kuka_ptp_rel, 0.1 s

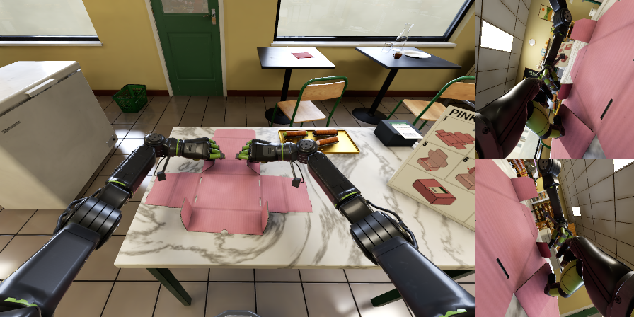R joints 50 17 -39 56 112 -61 -114, 616 -15 58, 47 58 -66, -30 81 50, 23, tips 17 20 107, 17 73 108, 6 43 74, -10 40 66, -21 39 60. L joints 55 20 -38 44 117 -75 -124, 620 80 57, 42 -62 -67, 38 79 -49, 23, tips 16 -20 107, 17 -72 107, 6 -44 74, -10 -40 67, -22 -39 59. Torso joints 375. Base. Camera 107 1 548, 72 1 -69, 1 -100 0

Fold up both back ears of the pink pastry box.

R: PTP_REL {A1 0.85, A2 1.60, A3 -1.00, A4 1.36, A5 -0.85, A6 0.22, A7 2.55}
R: GRIP(22.9)
L: PTP_REL {A1 0.74, A2 1.43, A3 -0.85, A4 1.43, A5 -1.06, A6 0.34, A7 2.73}
L: GRIP(22.2)
L: SET_thumb({thumb_x 0.1, thumb_y -1.2, thumb_z 0.1})
